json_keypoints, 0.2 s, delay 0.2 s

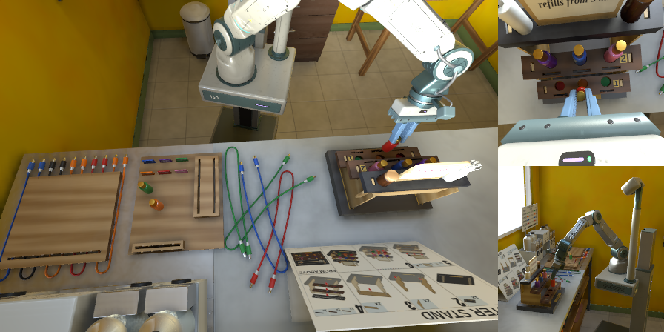R 318 558 175, 33 9 -94, 27 -96 0, 17. Base. Camera 740 193 740, -39 -8 -92, -21 98 1
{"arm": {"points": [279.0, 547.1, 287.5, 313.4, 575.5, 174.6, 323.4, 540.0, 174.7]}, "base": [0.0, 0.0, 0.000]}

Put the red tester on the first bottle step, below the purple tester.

{"arm": {"points": [276.7, 611.3, 274.7, 313.8, 632.4, 162.0, 319.2, 613.2, 162.0]}}
